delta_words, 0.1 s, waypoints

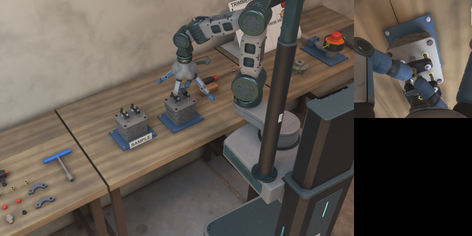R 12 1065 1374, 0 100 0, -49 0 -87, 10, tips 0 -15 127, 124 0 138, 0 15 127, -124 0 138. Base. Camera 2018, -1 66 75, 100 2 0

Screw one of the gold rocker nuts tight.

R down 1 ccw 40 close 3t500502500i500500500m500498500r500500500 B500500500
